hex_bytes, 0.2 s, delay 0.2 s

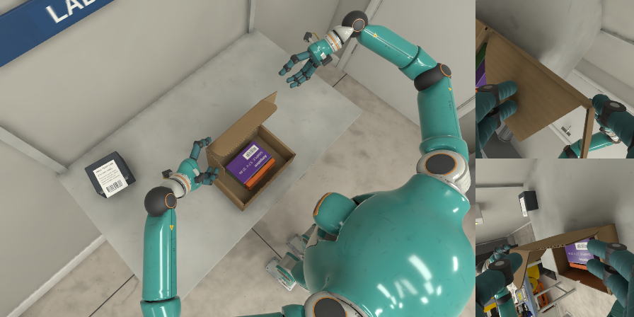R 181 727 575, -75 55 -38, 50 84 22, 68, tips 0 -43 145, 12 42 147, -12 42 147. L -62 767 314, 42 56 72, -13 -74 66, 80, tips 0 49 146, 12 -47 147, -12 -49 146. Base. Camera 996, 2 93 37, 100 -3 0

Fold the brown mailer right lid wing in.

94A8138C77E97B49785E88007EF80080080E80080081280080080080080080080061180080080080080080080080F80A800800800
